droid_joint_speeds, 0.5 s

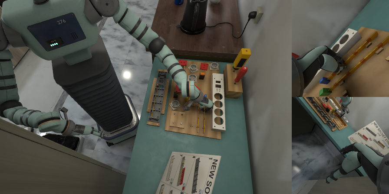R joints 34 29 -38 101 75 -82 13, 439 -50 109, 0 0 -100, 47 88 0, 81, tips 13 -10 103, 18 89 104, 3 90 105. L joints 25 39 -10 63 25 -75 86, 522 526 23, 4 6 -100, -55 -83 -7, 0, tips 13 -34 104, 18 -44 106, 4 -45 104. Torso joints 370. Base. Camera 769 163 819, -50 12 -86, 38 92 -9

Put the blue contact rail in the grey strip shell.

[0.00, 0.00, 0.00, 0.00, 0.00, 0.00, 0.00, 0.00, 0.000, 0.000, 0.000, 0.000, 0.000, 0.000, 0.000, 0.000, 0.000, -0.05, 0.04, 0.13, 0.29, 0.13, -0.31, 0.01, 1.00, 0.000, 0.000, 0.000, 0.000, 0.002, 0.000, 0.000, 0.000, 0.000, 0.000, 0.000, 0.000, 0.000]
